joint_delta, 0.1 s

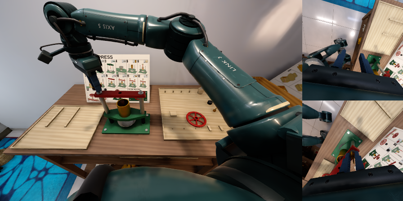R joints 109 4 -92 67 -73 97 -51, 491 28 241, 0 -1 -100, 91 43 0, 15. L joints 119 65 -81 119 -61 113 -53, 326 271 301, 0 0 -100, 91 -41 0, 42. Torso joints 291. Base. Head -24 42. Camera 106 -34 465, 68 -30 -67, -41 -91 0

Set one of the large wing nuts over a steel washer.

R493502496508495492504485
